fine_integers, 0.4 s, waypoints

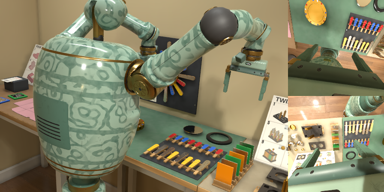R 311 -472 355, -2 6 -100, -17 98 6, 110. L 347 -28 299, 0 0 -100, 0 -100 0, 110. Base. Camera -727 -812 667, 76 56 -31, 60 -80 5
31102,-47236,35480,2683,-31173,-896,11000,34711,-2784,29904,-31400,13,6,11000,0,0,0

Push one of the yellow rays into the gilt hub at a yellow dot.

29607,-45247,28792,12598,-28657,-3395,11000,34700,-2791,29906,-31393,13,4,11000,-4,2,1
